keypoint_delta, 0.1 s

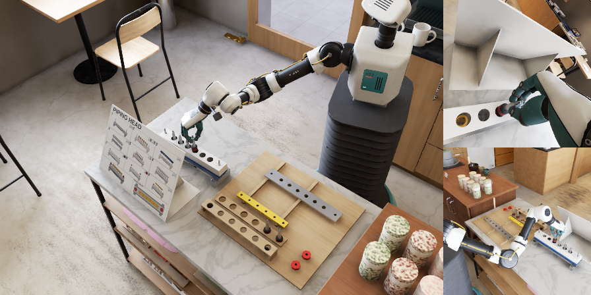R -182 1200 1193, -3 100 -3, -98 -4 -22, 4, tips 15 37 124, 24 57 125, 7 54 126, -10 42 56, -22 42 51. Base. Camera 2160, -4 73 69, 100 6 0

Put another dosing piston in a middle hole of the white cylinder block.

R502509498493500502502500504t501510496i499494498m499494498r499500501l501499501 B500500500
